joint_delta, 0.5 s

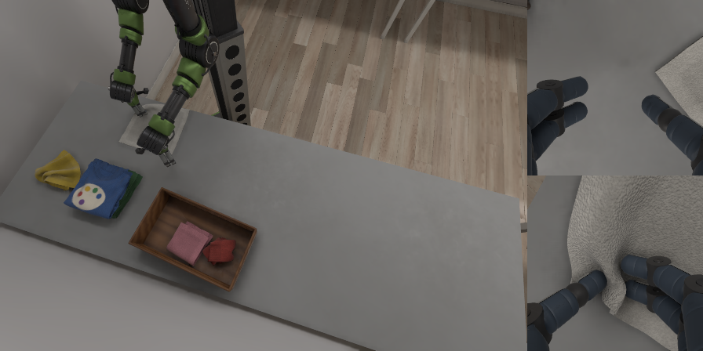R joints -44 4 58 -28 -94 -38, 331 -55 798, 0 -2 -100, 3 100 -2, 12, tips 0 -15 143, 12 13 145, -12 13 145. L joints 32 -17 97 32 -98 55, 305 294 887, 5 5 -100, -3 -100 -5, 44, tips 0 31 146, 12 -30 146, -12 -30 146. Torso joints 843. Base. Camera 179 865 1835, -18 -29 -94, -86 51 1

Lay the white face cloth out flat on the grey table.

R505491515499501495505t500496502i500501501m500502501 L500500500500500500499t500500499i500500500m500500500 B500500500
